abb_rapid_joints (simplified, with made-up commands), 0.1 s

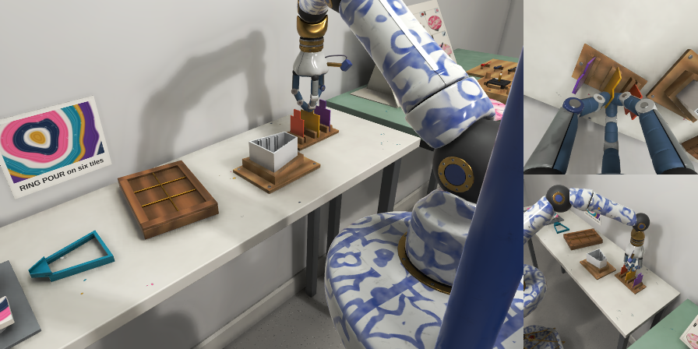R joints -4 49 -34 68 26 70 -130, 621 -140 94, 1 0 -100, -19 98 0, 0, tips 0 -9 146, 6 5 146, -6 5 146. Torso joints 515. Base. Camera -196 470 492, 75 -42 -51, -51 -86 -4
MoveAbsJ [-4.1,48.7,-33.6,68.3,26.5,69.6,-129.8], v10, fine, tool0;
g_MoveTo 0.0;
Set_thumb [0.0,-9.0,146.5];
Set_index [5.6,4.6,146.0];
Set_middle [-5.7,4.5,146.0];
Set_torso [514.9];
Set_base [0.0,0.0,0.0];

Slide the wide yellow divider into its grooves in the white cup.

MoveAbsJ [-4.0,48.1,-33.7,67.6,26.1,70.8,-129.5], v30, fine, tool0;
g_MoveTo 7.7;
Set_thumb [0.0,7.5,136.9];
Set_index [-11.5,-7.1,132.9];
Set_middle [11.3,-7.5,133.0];
Set_base [0.0,-0.1,0.0];
